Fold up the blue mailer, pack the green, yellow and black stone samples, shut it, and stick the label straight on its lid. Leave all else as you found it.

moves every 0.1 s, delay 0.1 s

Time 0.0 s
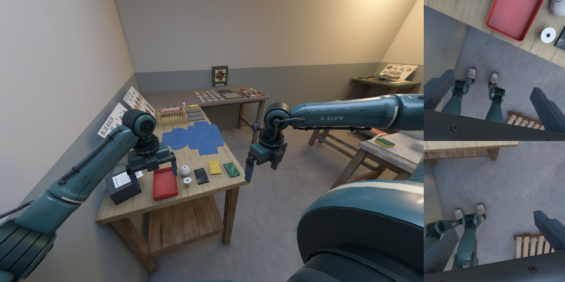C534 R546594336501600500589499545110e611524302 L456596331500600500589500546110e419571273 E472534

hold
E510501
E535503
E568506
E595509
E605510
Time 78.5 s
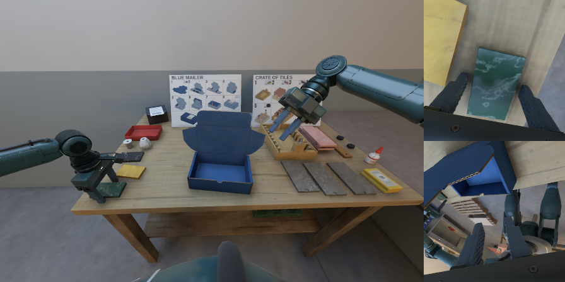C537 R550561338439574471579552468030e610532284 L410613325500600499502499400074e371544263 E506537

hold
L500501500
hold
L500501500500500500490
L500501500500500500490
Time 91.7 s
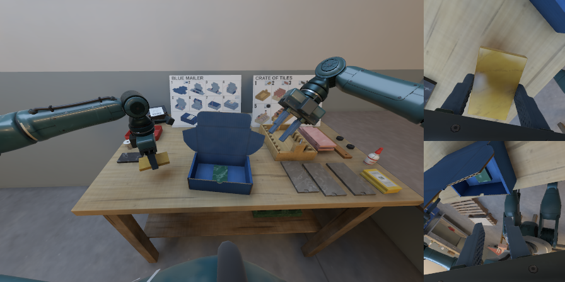C537 R550562338440574471579552468030e610531284 L454593340500600499545499411058e393538297 E506537

L536499495500481500500e522497518
L537499495500482500500e522498517
L536499495500482500500e523496516
L536499495500481500500
L536499497500481500500
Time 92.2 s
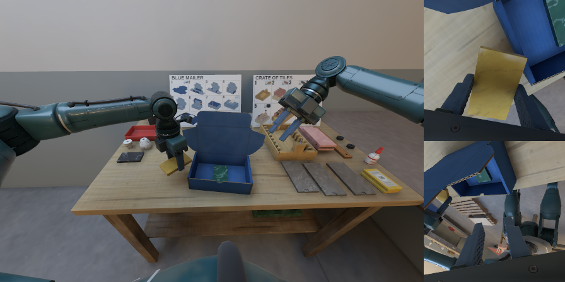C537 R550561338440574471579552468030e610531284 L474592337500600499573500432058e406536307 E506537

L536500500500482499500
L536500503500482499500
L537499504500482500500
L537499505500481500500
L536499505501481500500e533496509
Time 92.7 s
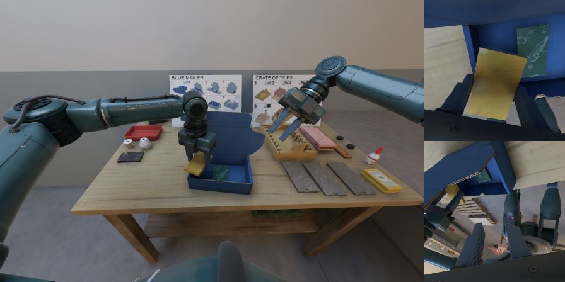C537 R550561338440574471579552468030e610531284 L497592339500600499594500466058e424537314 E506537

L535499505501482500500e535496508
L534500505500483500500e533500506
L525505504500488499500e525502504
L514509502500493499500
L505506501
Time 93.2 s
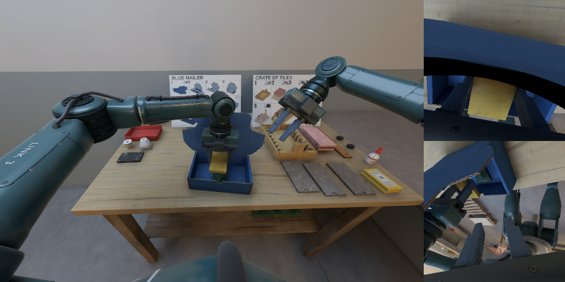C537 R550561338439574471579552468030e610531284 L510595340500600499599500488058e439537317 E506537

hold
L500499500501500500500
hold
hold
L500508500
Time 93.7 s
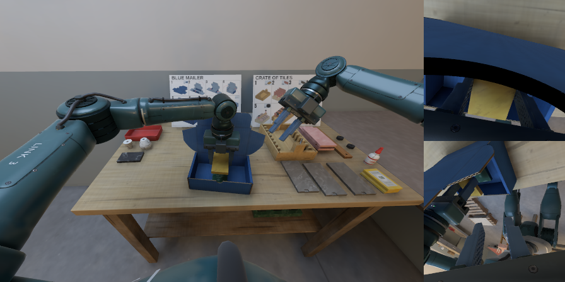C537 R550561338439574471579552468030e610531284 L510595341500600500599500488058e439537317 E506537

L500518500
L500528499
L500532499
L500526499
L500516500
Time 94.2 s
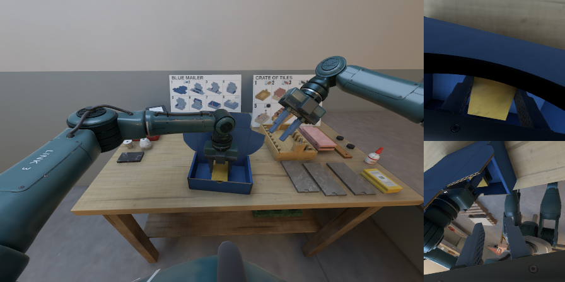C537 R550561338439574471579552468030e610531284 L510609340500600500599500488058e440545317 E506537

L500507500
L500503500
hold
hold
L500500500
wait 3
L500499500
hold
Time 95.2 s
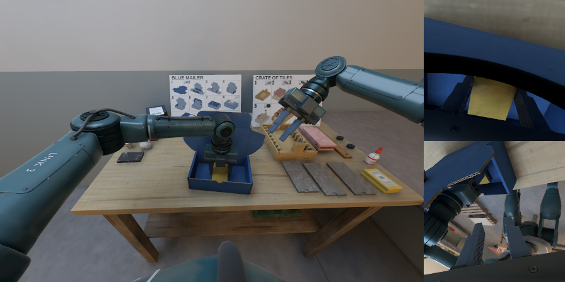C537 R550561338439574471579552468030e610531284 L510610340500600500599500488058e440545317 E506537

hold
hold
L500500500500500500516
hold
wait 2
L500499500
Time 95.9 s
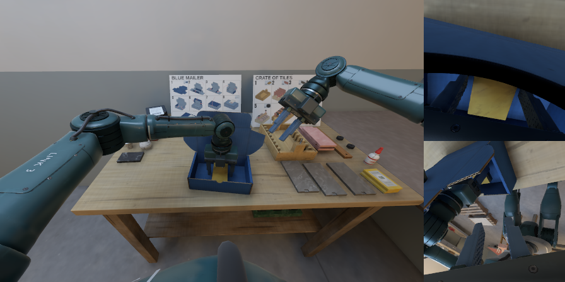C537 R550561338439574471579552468030e610531284 L510610340500600500599500488074e440545317 E506537

L500493500
L500483500
L499468499
L495459498500502500500
L480468497500508500500
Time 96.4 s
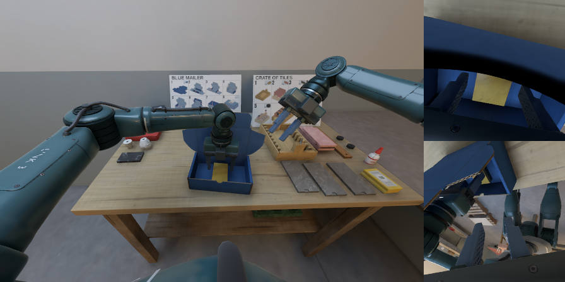C537 R550561338439574471579552468030e610531284 L509597340500600500599500487074e438539317 E506537

L464482495499513500500
L456492494499516500500e459495491
L454498494500517500500e458496488
L454501497500518500500e460499486
L454501501500518500500
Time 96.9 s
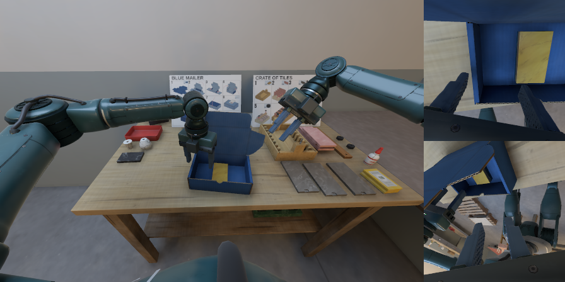C537 R550561338439574471579552468030e610531284 L486592338501600500591499458074e416537311 E506537

L455501506500517501500
L456501510500517501500
L457502515499518501500
L457502518499518500500
L457502519500517500500
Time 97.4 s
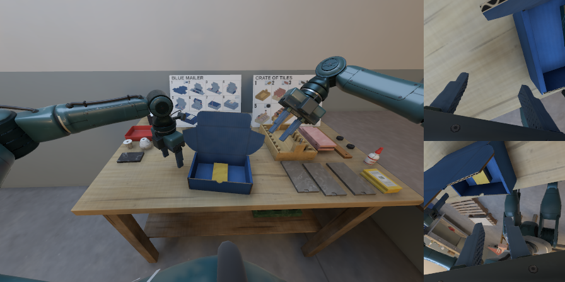C537 R550561338439574471579552468030e610531284 L462593344501600499572499430074e400539302 E506537

L457502520501517501500e485499488
L457502520500518501500e486498488
L457502520500518500500
L457502519500518500500
L457502519500518500500
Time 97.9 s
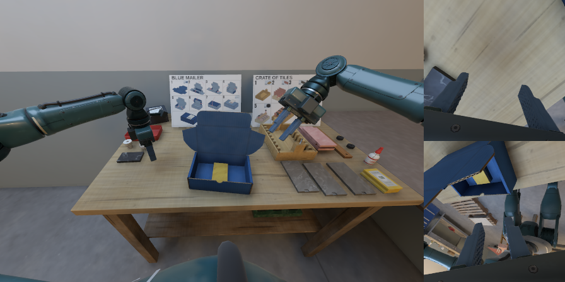C537 R550561338439574471579552468030e610531284 L438594355501600499545499411074e392540296 E506537

L458502520501518500500
L457502520501517501500
L458502519500517501500
L461502517500516500500e501498500
L470501513501513500500
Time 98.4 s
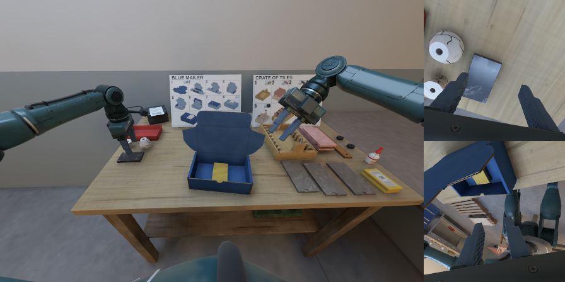C537 R550561338439574471579552468030e610531284 L415595366501600499514498401074e391540295 E506537

L481500509501508501500
L491500504500504501500
L498500501
hold
hold
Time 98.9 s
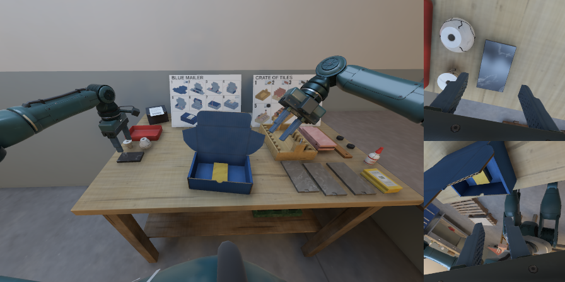C537 R550561338439574471579552468030e610531284 L410595368500600499506499400074e392540296 E506537

L498509499
L496521498
L496533497
L498539499
L500533500
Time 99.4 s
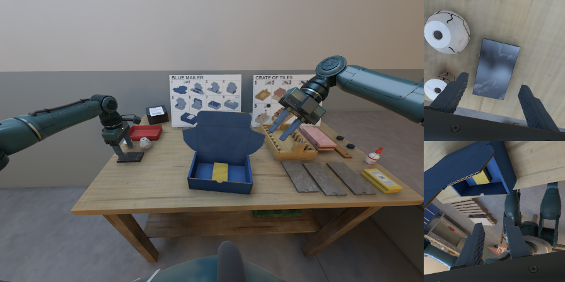C537 R550561338439574471579552468030e610531284 L409608367500600499506499400074e391546296 E506537

L501521500
L500509500
hold
hold
L499502500500500500483
hold
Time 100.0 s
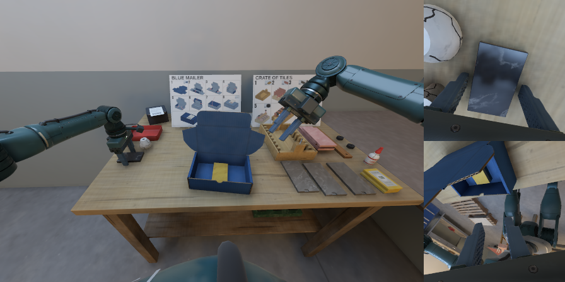C537 R550561338439574471579552468030e610531284 L409614367500600500506500400073e392548296 E506537

L500502499
hold
L500502499499500500490
L500502499499500500490
L500501499500500500490
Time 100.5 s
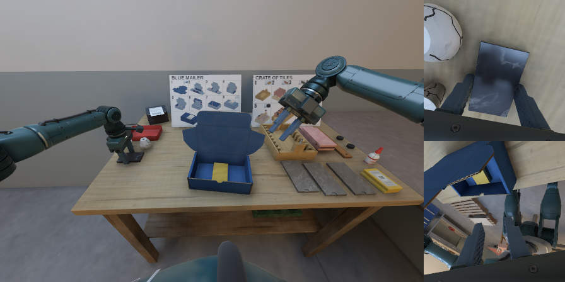C537 R550561338439574471579552468030e610531284 L409614367500600500506500400058e392548296 E506537

hold
hold
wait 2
L500492500
L500481500
L501464500e498484500
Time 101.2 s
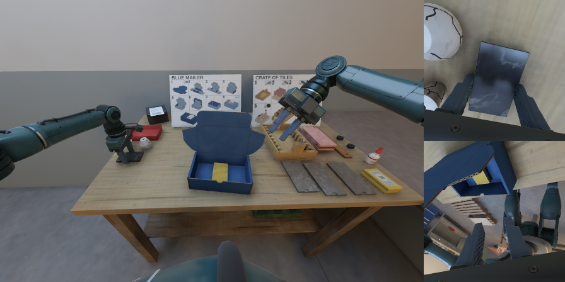C537 R550561338439574471579552468030e610531284 L409610367500600500506500400058e391547295 E506537

R500500500500501500500e500497500 L504455498500499500500e498480499
R499500501499503500500e500500500 L516459494500494500500
R498498502497505501500 L529472488499488500500
R497497504494509501500 L538485484499484500500
R496496506491513502500 L543494481500483500500
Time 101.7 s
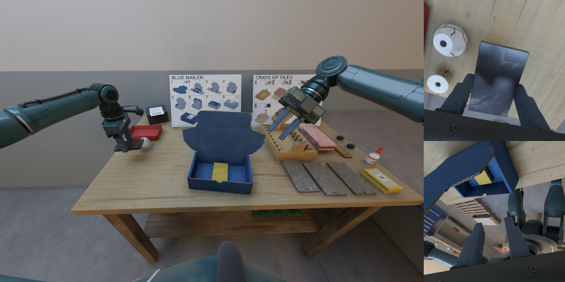C537 R550560339436572472576551459030e610531284 L420593362500600499522499402058e390539294 E506537

R494495506490514502500 L545499480500482499500
R494495506491515502500 L545500481500482499500e505498505
R494496507491515502500 L545500481500482499500e509496509
R496496507491514503500 L546499481500482500500e511496510
R495496507491514503500 L545499481499482500500
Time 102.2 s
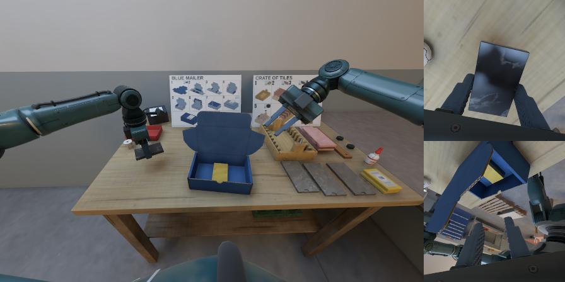C537 R547558343426564479558544431030e611532283 L444593351500600500554500416058e393538297 E506537

R495495507490515502500e504507497 L545499481499482499500
R495495507490515502500e504511498 L545499481500482499500
R495496507491515502500e504512499 L545499481500482500500
R495496508491515502500e504507497 L545499482500482500500
R495496508491515502500e504500496 L545499483500482499500
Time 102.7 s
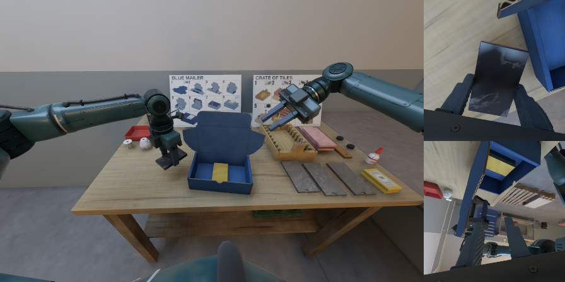C537 R544555347419557490533531411030e613536282 L469593341500600499579500439058e404537305 E506537

R495496507491514502500e504500496 L545499488500482499500
R496496507491514503500e504502497 L546499493500482500500
R496496508490515503500e504506497 L548500497500482500500
R496496508490515502500 L548500501500482500500
R496496508491514502500 L547499504500482499500
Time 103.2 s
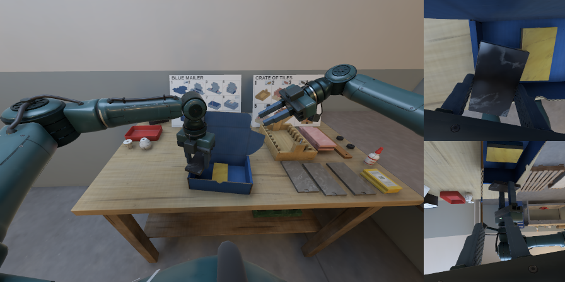C537 R542553351415552503505514401030e615538280 L495593337500600499595500469058e424537314 E506537

R496497507492514502500 L544500504500483499500
R497497506493511502500 L532505503501488500500
R499498504495507501500 L518509501501493500500
R499499502 L507506501
R499500500500501500500
